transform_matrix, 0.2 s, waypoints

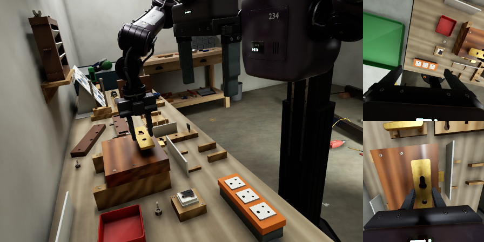R 579 -79 143, 0 0 -100, -99 16 0, 41. L 555 266 355, 0 0 -100, 0 -100 0, 110. Base. Camera 774 592 445, -42 -83 -37, -87 48 -11
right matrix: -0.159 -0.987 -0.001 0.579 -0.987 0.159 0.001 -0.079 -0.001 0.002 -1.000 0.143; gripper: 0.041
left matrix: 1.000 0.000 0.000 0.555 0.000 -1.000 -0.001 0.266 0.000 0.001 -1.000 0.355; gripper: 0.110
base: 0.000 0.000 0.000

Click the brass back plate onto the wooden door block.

right matrix: -0.158 -0.987 -0.001 0.579 -0.987 0.158 0.002 -0.079 -0.002 0.001 -1.000 0.139; gripper: 0.032
left matrix: 1.000 0.000 0.000 0.555 0.000 -1.000 -0.002 0.266 0.000 0.002 -1.000 0.355
